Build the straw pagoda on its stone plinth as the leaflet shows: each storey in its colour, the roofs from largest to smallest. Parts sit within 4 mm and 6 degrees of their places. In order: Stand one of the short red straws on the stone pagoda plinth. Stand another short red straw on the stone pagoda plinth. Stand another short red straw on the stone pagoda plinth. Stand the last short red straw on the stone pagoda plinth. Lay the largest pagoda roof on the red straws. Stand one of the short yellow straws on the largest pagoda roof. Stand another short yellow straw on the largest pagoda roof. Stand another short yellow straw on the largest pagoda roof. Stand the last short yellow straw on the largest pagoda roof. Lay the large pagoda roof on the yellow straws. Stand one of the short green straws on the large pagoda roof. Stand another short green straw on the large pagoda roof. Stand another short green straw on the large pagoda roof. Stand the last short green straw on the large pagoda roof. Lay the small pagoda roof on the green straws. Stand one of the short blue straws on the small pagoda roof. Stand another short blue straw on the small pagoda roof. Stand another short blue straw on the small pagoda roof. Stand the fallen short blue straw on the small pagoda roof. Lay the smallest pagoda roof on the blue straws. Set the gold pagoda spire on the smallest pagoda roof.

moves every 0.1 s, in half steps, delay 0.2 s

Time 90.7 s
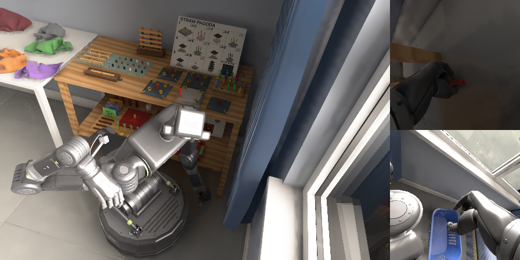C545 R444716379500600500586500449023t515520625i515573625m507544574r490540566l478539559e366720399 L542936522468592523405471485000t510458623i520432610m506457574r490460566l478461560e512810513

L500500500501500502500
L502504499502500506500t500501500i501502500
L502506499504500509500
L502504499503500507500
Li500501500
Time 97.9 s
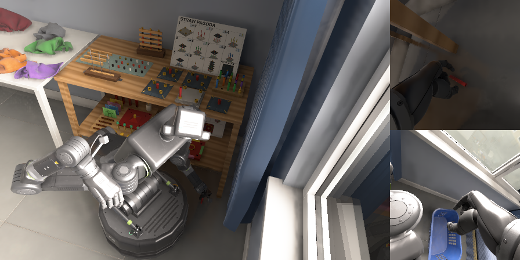C545 R444716379500600500586500449023t515520625i515573625m507544574r490540566l478539559e366720399 L542930519473596496428477434016t510459623i522399619m506457574r490460566l478461560e499809511

L499500492498468490500i500497500
L499500496499468492500i500497500e504500499
L498498494497468493500i500497500
L499498496497470493500i500497500e504500500
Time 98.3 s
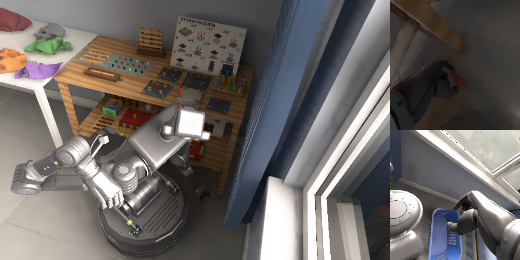C545 R444716379500600500586500449023t515520625i515573625m507544574r490540566l478539559e366720399 L542929517482598490444481420018t510459623i522394619m506457574r490460566l478461560e499809511

L498500494498472490500i500497500
L501500497499474492500i501496500e508500499
L498502494497474493500i501496499
L499500498497476493500i501495499
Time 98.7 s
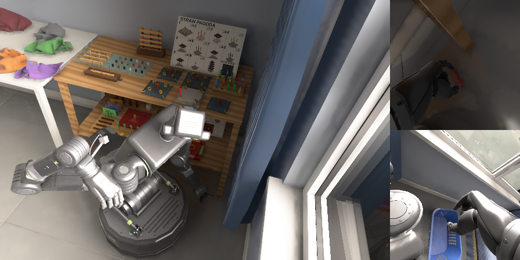C545 R444716379500600500586500449023t515520625i515573625m507544574r490540566l478539559e366720399 L542929516492599485462483409020t510459623i522390619m506457574r490460566l478461560e499809510

L499500496498478494500i500495498e503502497
L499500496500480496500i500496499
L499500498500484496500i500496498
L499500498i500496499
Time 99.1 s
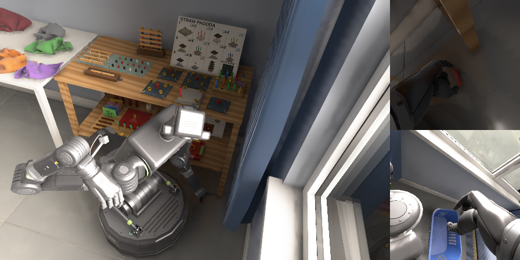C545 R444716379500600500586500449023t515520625i515573625m507544574r490540566l478539559e366720399 L542929515500598483478483404023t510459623i523384618m506457574r490460566l478461560e500809509

L502500499499498498500i500496498
Li500496498
Li500497498
Li501494496
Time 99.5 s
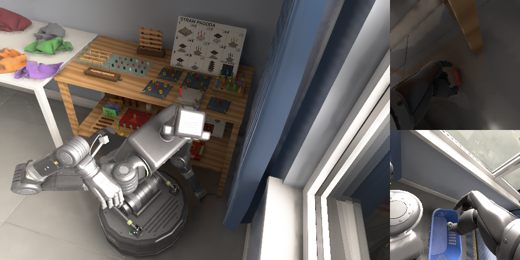C545 R444716379500600500586500449023t515520625i515573625m507544574r490540566l478539559e366720399 L542930515503598483484484403027t510459623i523377616m506457574r490460566l478461560e501810508

Li501494496
Li501495496
Li501495496
Li501495496
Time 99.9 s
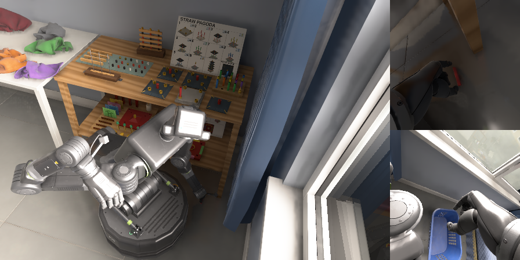C545 R444716379500600500586500449023t515520625i515573625m507544574r490540566l478539559e366720399 L542930515503598483484484403028t510459623i524374613m506457574r490460566l478461560e501810508

hold
Li501495495
Li501495495
Li501495495
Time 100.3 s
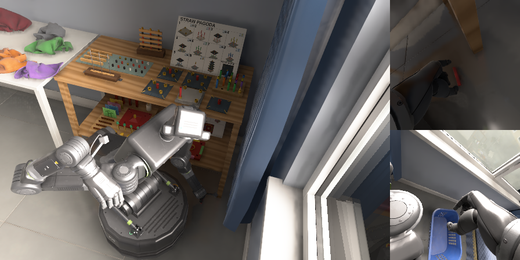C545 R444716379500600500586500449023t515520625i515573625m507544574r490540566l478539559e366720399 L542930515503598483484484403031t510459623i525368609m506457574r490460566l478461560e501810508

hold
Li500495495
Li500495495
Li500495495
Lt502498499i499503503l502502502
Lt501507501i498511509l501499506
Lt500506500i497513509l500499507
Li499513508l499499507
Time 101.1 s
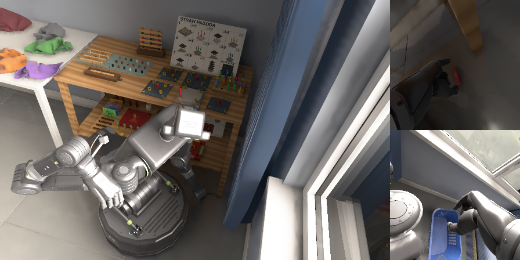C545 R444716379500600500586500449023t515520625i515573625m507544574r490540566l478539559e366720399 L542930515503598483484484403031t510458623i525366607m506457574r490460566l479461560e501810508

Li501514508l499498507
Lt501499499i504515506l499498507
Li504515505l499497507
Lt500499500i502516504l499496507
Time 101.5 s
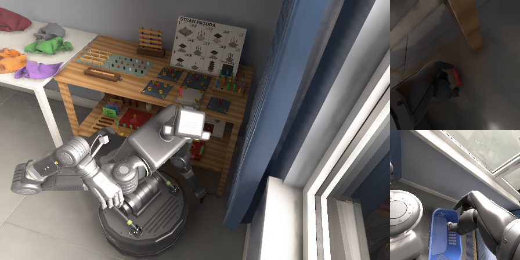C545 R444716379500600500586500449023t515520625i515573625m507544574r490540566l478539559e366720399 L542930515503598483484484403027t510464623i523386621m506457574r490460567l478461569e501810508

Li500516503l499495507
Lt499502501i499516502l500495507
Lt500503501i499516501l500494506
Li499516500l501493506
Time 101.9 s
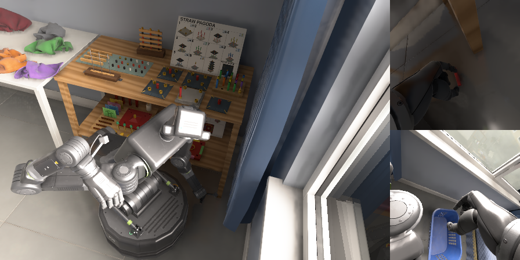C545 R444716379500600500586500449023t515520625i515573625m507544574r490540566l478539559e366720399 L542930515503598483484484403016t511462623i526407627m506457574r490460567l476456578e501810508

Li498515499l501493506
Li498515498l501492505
L500498500498502501500i498515497l501492505
L500498500499504503500i498515496l500491505
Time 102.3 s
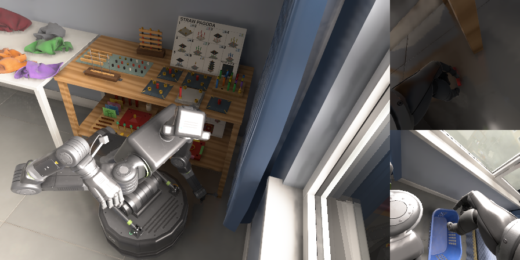C545 R444716379500600500586500449023t515520625i515573625m507544574r490540566l478539559e366720399 L542930515503598483484484403008t511465624i525427627m506457574r490460567l476449586e501810508

L501498502499508503500i498514495l500491504
L501498502498510501500i498514494l500491503
L501498502496510501500i498513493l500490503e497498516
L500498500497510503500i499511493l500491502
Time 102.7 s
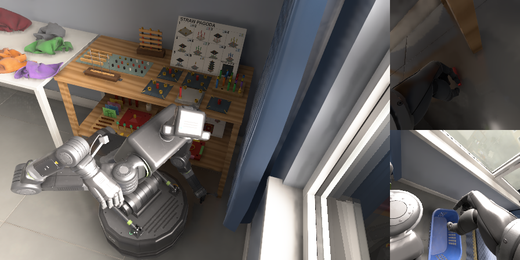C545 R444716379500600500586500449023t515520625i515573625m507544574r490540566l478539559e366720399 L542929515502598482481483403000t511465624i522446623m506457574r490460567l475438593e500809509

L502498499497510503500i499508494l500493502
L500498500499512503500i499506495l500495502
L502498499498512501500i498504495l500496502
L502498499497512503500t500499500i499504495l500497502
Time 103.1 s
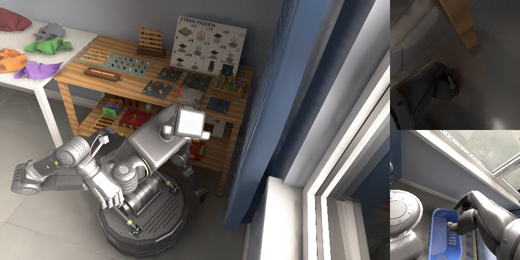C545 R444716379500600500586500449023t515520625i515573625m507544574r490540566l478539559e366720399 L542929515499598480475480405000t510466624i521460615m506457574r490460567l475427596e500809512

L501496502497512503500i499504495l500497502
L501496502497514503500i500505495l500497502
L500498500497514503500i499504495l500496502
L504498499496516501500i500504495l499496501
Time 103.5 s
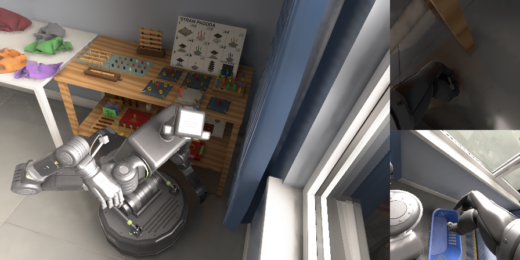C545 R444716379500600500586500449023t515520625i515573625m507544574r490540566l478539559e366720399 L542929515495598479467479408000t509467624i520462611m506457574r490460567l474423599e499809514

L503498501497514503500i500504495l499496501
L501496502497514503500i500504495l499496501
L500496500497514503500i500504495l500497501
L500498500497514503500i499504495l500497501
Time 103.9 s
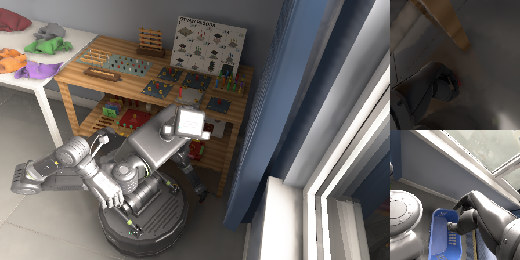C545 R444716379500600500586500449023t515520625i515573625m507544574r490540566l478539559e366720399 L542928515491597478458476413000t508468624i520464608m506457574r490460567l474418601e498808516

L504498499497514503500i499504495l500497501
L503498501497514503500i499504495l500496501
L500496500495514504500i500504495l499496501
L500496500496514501500i500503495l499496500
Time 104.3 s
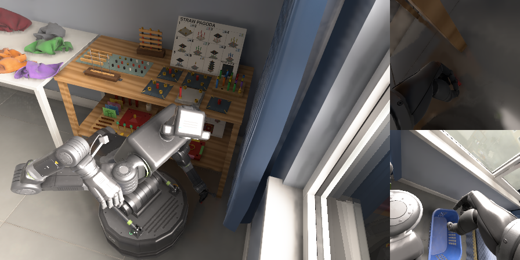C545 R444716379500600500586500449023t515520625i515573625m507544574r490540566l478539559e366720399 L542928515486596477449473418000t508468624i519465606m506457574r490460567l473413602e498808519

L503498501496512501500i500503495l499496500
L503498501497512503500i500503495l500496500
L503498501497512503500i500503495l500496500
L502498499497510503500i500502495l500496500
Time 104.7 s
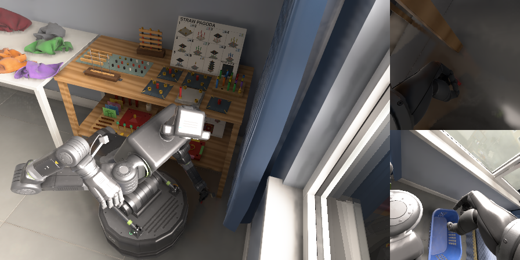C545 R444716379500600500586500449023t515520625i515573625m507544574r490540566l478539559e366720399 L542927514483595476442470424000t508467624i519467603m506457574r490460567l472408603e498807522

L502498499499510503500i500502495l499496499
L502498499498508501500i499502495l499496499
L502500499498508501500i499503494l499496499
L502500499498506501500i499503494
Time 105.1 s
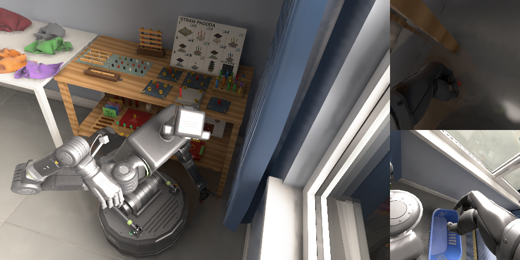C545 R444716379500600500586500449023t515520625i515573625m507544574r490540566l478539559e366720399 L543927515479595476437468429000t508467624i520467600m506457574r490460567l472402603e500806524

L502500499499504503500i500503494l499497499
Li500503494l499497499
L501500502500500500500i500503494
Li500502494l500497499
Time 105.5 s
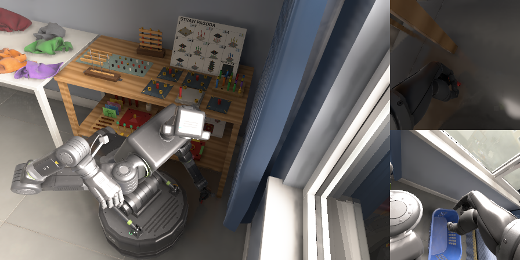C545 R444716379500600500586500449023t515520625i515573625m507544574r490540566l478539559e366720399 L543927514477594476434467433000t508467624i519467597m506457574r490460567l471398601e500806525

Li500502494
Lt500515500i500502494l500498499
Lt500518500i500502494l499497499
Lt499518499i499501494
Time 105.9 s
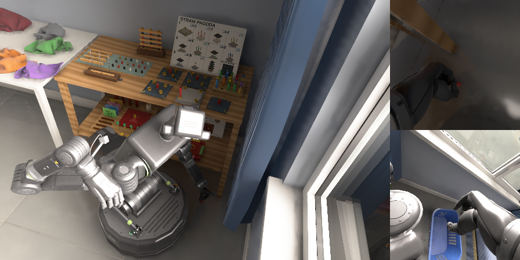C545 R444716379500600500586500449023t515520625i515573625m507544574r490540566l478539559e366720399 L543927515477594476434467433000t508467624i520468594m506457574r490460567l470394600e500806525

Li500500495l499498499
Lt499505500i500500496l499496498
Li500499496
Li500499496l499497498
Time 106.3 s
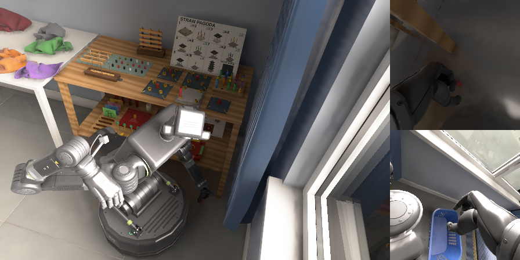C545 R444716379500600500586500449023t515520625i515573625m507544574r490540566l478539559e366720399 L543927515477594476434467433008t507486623i519469586m506457574r490460567l469391599e500806525

Li500499496
Li500499496
Li500499496
Li500499497
Li500499498
hold
Li500498496
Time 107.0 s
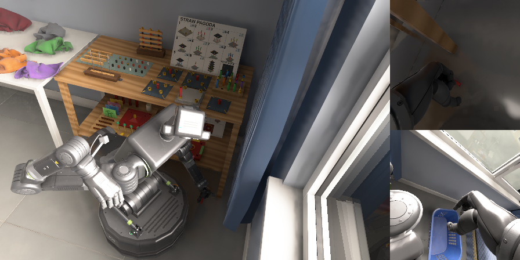C545 R444716379500600500586500449023t515520625i515573625m507544574r490540566l478539559e366720399 L543927515477594476434467433012t506488624i519467576m506457574r490460567l468387596e500806525

hold
Li500498496
Li500498497
hold
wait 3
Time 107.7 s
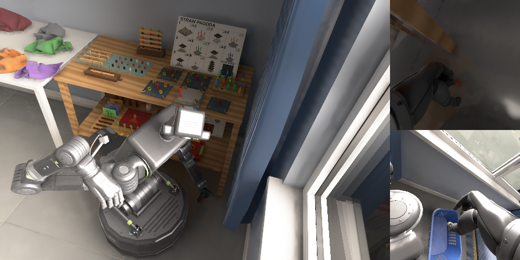C545 R444716379500600500586500449023t515520625i515573625m507544574r490540566l478539559e366720399 L543927515477594476434467433013t506488624i519463570m506457574r490460567l468387596e500806525

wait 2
Lt502493500i501498496
Lt504478500
Lt504477500i501498497
Li500497497
Lt501494499
Lt500499500i500498498
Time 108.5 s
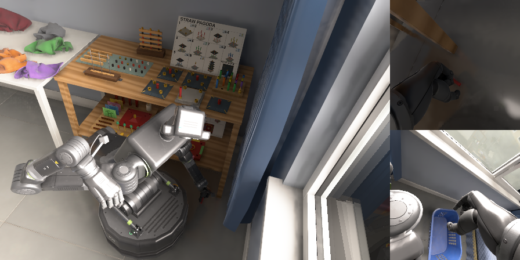C545 R444716379500600500586500449023t515520625i515573625m507544574r490540566l478539559e366720399 L543927515477594476434467433000t510468624i520461566m506457574r490460567l468387596e500806525

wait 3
L500506500t503503501
L500512500500502500500
L502518499
L503522501497502499500t501502500
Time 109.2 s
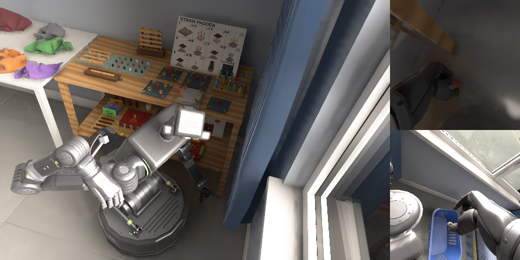C545 R444716379500600500586500449023t515520625i515573625m507544574r490540566l478539559e366720399 L543928515477594476434467433000t511466624i520459564m506457574r490460567l468387596e501806525

L503524501497502499500
L501524502
L499520498t501500500
L499516498t501499500
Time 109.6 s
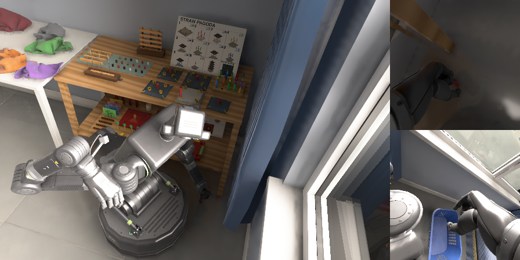C545 R444716379500600500586500449023t515520625i515573625m507544574r490540566l478539559e366720399 L543932515477594475433466434000t513469625i520459564m506457574r490460567l468387596e505808521

L500512500
L500510500
L500508500
L499506498
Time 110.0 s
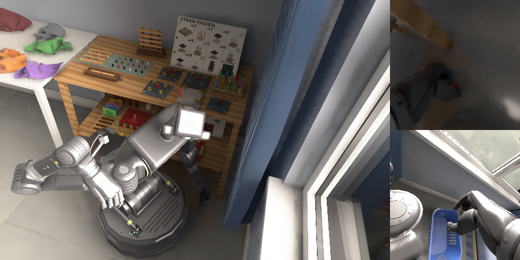C545 R444716379500600500586500449023t515520625i515573625m507544574r490540566l478539559e366720399 L543936515477594475433466434000t514469625i520459564m506457574r490460567l468387596e511809516

hold
L500502500
hold
hold
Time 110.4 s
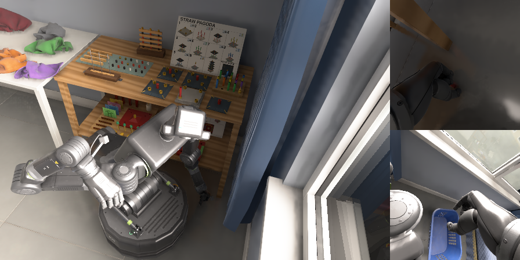C545 R444716379500600500586500449023t515520625i515573625m507544574r490540566l478539559e366720399 L543937514477594475433466434000t514468625i520459564m506457574r490460567l468387596e514810513

L499500503
hold
L500500500
hold
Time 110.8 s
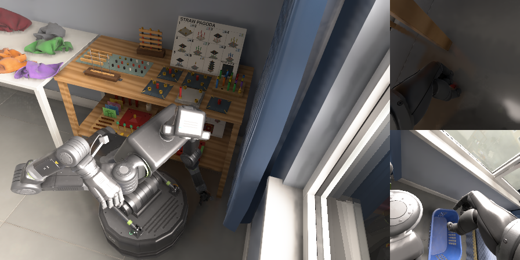C545 R444716379500600500586500449023t515520625i515573625m507544574r490540566l478539559e366720399 L543938515477594475433466434000t514468625i520459564m506457574r490460567l468387596e515810513

hold
Ll501501500
hold
Ll499501501
Ll499501501
Ll499501501
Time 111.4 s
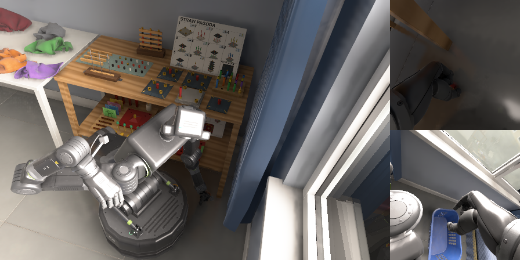C545 R444716379500600500586500449023t515520625i515573625m507544574r490540566l478539559e366720399 L543938515477594476433466434000t514468625i520459564m506457574r490460567l468388597e515810513

hold
Ll500501501
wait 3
Ll500501501
hold
hold
Ll501502501
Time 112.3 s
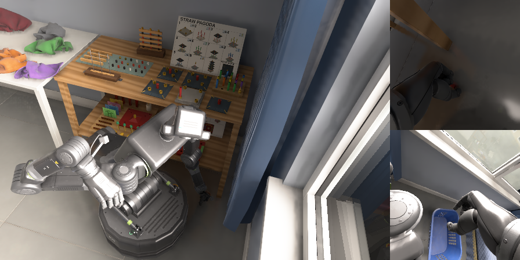C545 R444716379500600500586500449023t515520625i515573625m507544574r490540566l478539559e366720399 L543938515477594476433466434000t514468625i520459564m506457574r490460567l467390599e515810513

Ll501502501
Ll501502501
hold
hold
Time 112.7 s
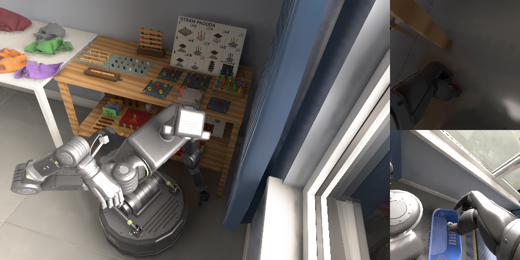C545 R444716379500600500586500449023t515520625i515573625m507544574r490540566l478539559e366720399 L543938515477594476433466434000t514468625i520459564m506457574r490460567l468393600e515810513

hold
Ll500501501
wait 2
Ll500501501
Ll500502501
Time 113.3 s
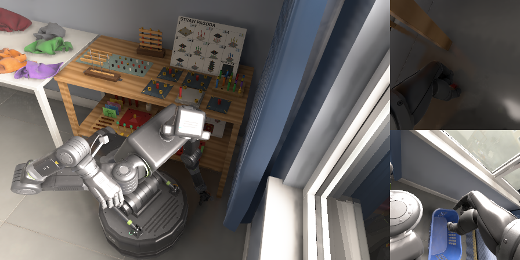C545 R444716379500600500586500449023t515520625i515573625m507544574r490540566l478539559e366720399 L543938515477594476433466434000t514468625i520459564m506457574r490460567l468394601e515810513

Ll501502501
Ll501502501
Ll501502501
Ll501502501
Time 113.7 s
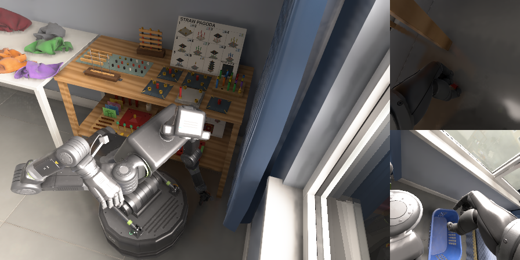C545 R444716379500600500586500449023t515520625i515573625m507544574r490540566l478539559e366720399 L543938515477594476433466434000t514468625i520459564m506457574r490460567l469398604e515810513

Ll501502501
Lt500501500l500502501
L500500500t499502500l500502501
L500500500502500499500
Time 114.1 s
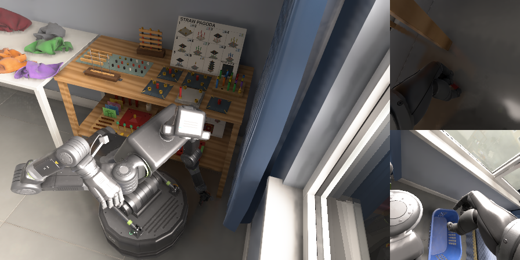C545 R444716379500600500586500449023t515520625i515573625m507544574r490540566l478539559e366720399 L543938515477594476433466434000t514469625i520459564m506457574r490460567l471402606e515810513

L500502500504500499500
L499502498504500499500l500501501
Lt500501500
L500500500503500501500
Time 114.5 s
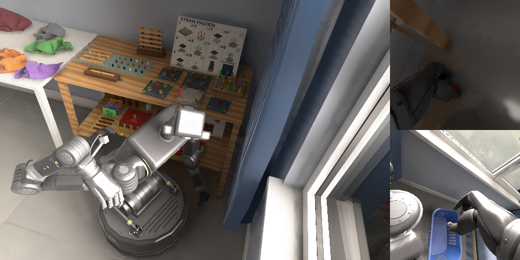C545 R444716379500600500586500449023t515520625i515573625m507544574r490540566l478539559e366720399 L543938515477595477433467434000t514471625i520459564m506457574r490460567l471403606e516810512

hold
L500500500500500500500
hold
hold
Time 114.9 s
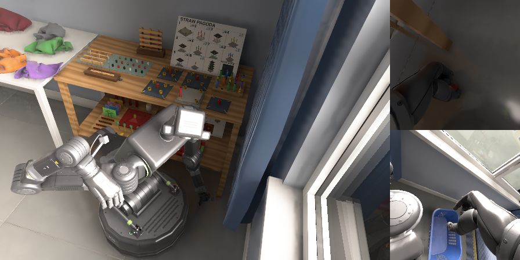C545 R444716379500600500586500449023t515520625i515573625m507544574r490540566l478539559e366720399 L543938515477595479433469433000t514471625i520459564m506457574r490460567l470404607e517810510

Ll500501500
Ll500501501
L500496500
L500494500
L498494501
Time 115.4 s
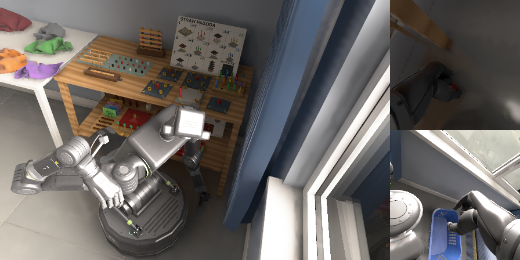C545 R444716379500600500586500449023t515520625i515573625m507544574r490540566l478539559e366720399 L543938515477595478433469433000t514472625i520459564m506457574r490460567l470405607e517810510

L500492500
L500488500
L500486500
L500482500
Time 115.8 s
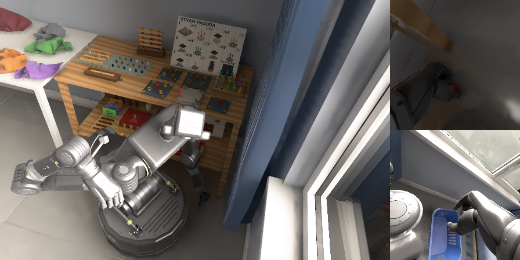C545 R444716379500600500586500449023t515520625i515573625m507544574r490540566l478539559e366720399 L543937515477595478433469433000t514472625i520459564m506457574r490460567l470405607e513810513

L500480500
L500478500
L500476500
L500476500
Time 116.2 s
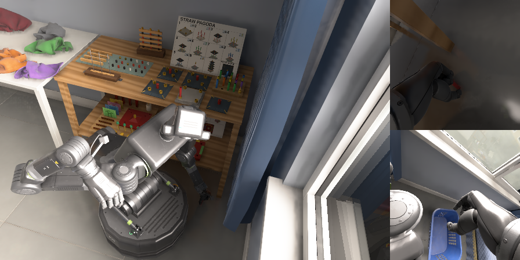C545 R444716379500600500586500449023t515520625i515573625m507544574r490540566l478539559e366720399 L543934515477595478433469433000t514472625i520459564m506457574r490460567l470405607e507809517

L500480500
hold
hold
hold
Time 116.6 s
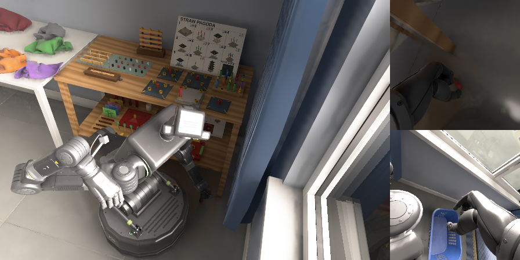C545 R444716379500600500586500449023t515520625i515573625m507544574r490540566l478539559e366720399 L543929514477595478433469433000t514472625i520459564m506457574r490460567l470405607e501807522

Ll501497499
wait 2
Ll501499499
hold
Ll501499499
Ll501499500
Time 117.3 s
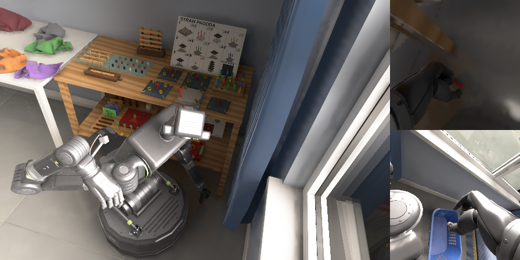C545 R444716379500600500586500449023t515520625i515573625m507544574r490540566l478539559e366720399 L543929514477595478433469433000t514472625i520459564m506457574r490460567l472404606e501807522

hold
hold
L500500500500502500500l499498499
L500504500500504500500l499498499
